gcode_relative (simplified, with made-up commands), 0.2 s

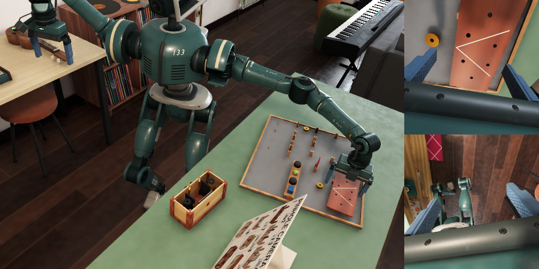R 393 -276 395, 0 0 -100, 0 -100 0, 110. L 288 764 67, 0 -1 -100, 17 99 -1, 110. Base. Camera 1231 466 976, -73 -19 -65, -31 95 7

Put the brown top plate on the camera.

T2 G91 G1 X-5.3 Y8.1 Z-8.3 A0.4 B-0.1 C0.0 S109.5
